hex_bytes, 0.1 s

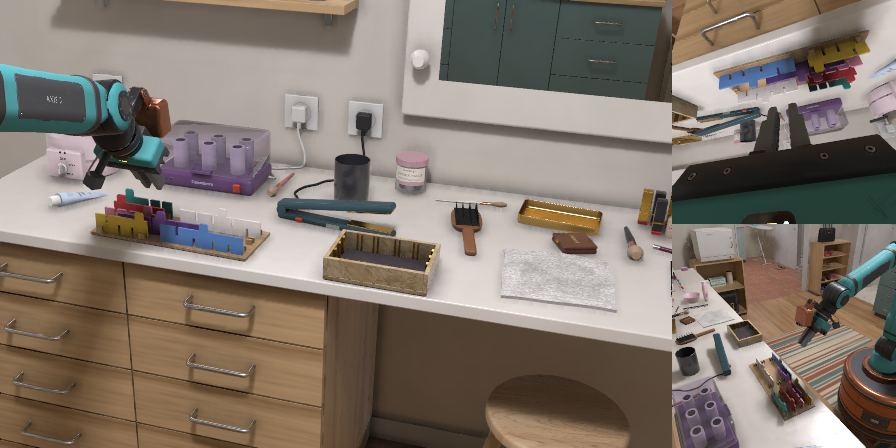R -311 529 1346, 20 77 60, -95 0 32, 14. Camera 690, 1 41 91, 100 -3 0

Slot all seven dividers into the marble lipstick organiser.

81581F83980C7DF7F4E05
